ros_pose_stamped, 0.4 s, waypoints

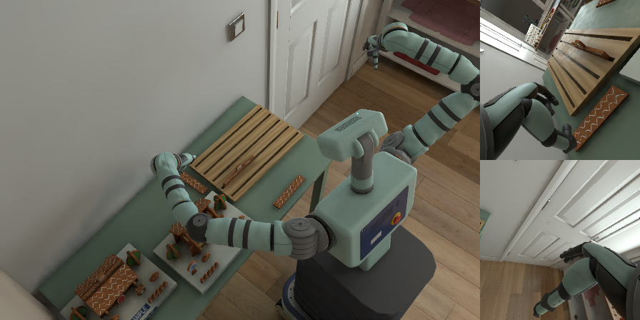R 380 -410 395, 0 0 -100, 87 -50 0, 81, tips 13 -10 103, 18 89 104, 3 90 105. L 649 261 93, 21 -1 -98, -13 99 -3, 25, tips 13 -13 91, 13 -66 92, 5 -36 62. Base. Camera -268 744 1647, 43 -35 -83, -67 -74 -4
right_pose: {position: {x: 0.3799, y: -0.4104, z: 0.3945}, orientation: {x: 0.866, y: 0.499, z: 0.000, w: 0.001}}
right_gripper: {position: 0.0806}
right_thumb: {thumb_x: 0.0126, thumb_y: -0.0103, thumb_z: 0.1033}
right_index: {index_x: 0.0178, index_y: 0.0890, index_z: 0.1043}
right_middle: {middle_x: 0.0034, middle_y: 0.0895, middle_z: 0.1053}
left_pose: {position: {x: 0.6494, y: 0.2614, z: 0.0930}, orientation: {x: -0.069, y: 0.992, z: -0.010, w: 0.104}}
left_gripper: {position: 0.0254}
left_thumb: {thumb_x: 0.0130, thumb_y: -0.0129, thumb_z: 0.0906}
left_index: {index_x: 0.0131, index_y: -0.0656, index_z: 0.0919}
left_middle: {middle_x: 0.0052, middle_y: -0.0363, middle_z: 0.0622}
base: {forward: 0.0000, left: 0.0000, turn_left: 0.000}

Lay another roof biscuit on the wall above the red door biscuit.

right_pose: {position: {x: 0.3793, y: -0.4107, z: 0.3945}, orientation: {x: 0.866, y: 0.499, z: 0.000, w: 0.001}}
right_thumb: {thumb_x: 0.0126, thumb_y: -0.0102, thumb_z: 0.1033}
left_pose: {position: {x: 0.6498, y: 0.2616, z: -0.0013}, orientation: {x: -0.069, y: 0.992, z: -0.010, w: 0.106}}
left_gripper: {position: 0.0255}
left_thumb: {thumb_x: 0.0129, thumb_y: -0.0128, thumb_z: 0.0907}
left_index: {index_x: 0.0128, index_y: -0.0656, index_z: 0.0919}
left_middle: {middle_x: 0.0052, middle_y: -0.0364, middle_z: 0.0615}
base: {forward: 0.0000, left: -0.0001, turn_left: 0.000}
